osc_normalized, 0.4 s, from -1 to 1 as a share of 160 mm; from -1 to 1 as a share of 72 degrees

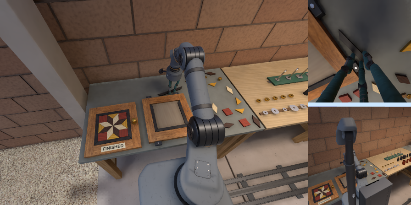R 677 -89 19, 1 1 -100, 97 24 1, 30. Base. Head -10 52. Camera 14 156 767, 61 -11 -79, -17 -99 0

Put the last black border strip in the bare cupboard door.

[-0.005, 0.002, 0.062, 0.000, 0.000, 0.000, 0.62, 0.000, 0.000, 0.000, 0.000, 0.000]
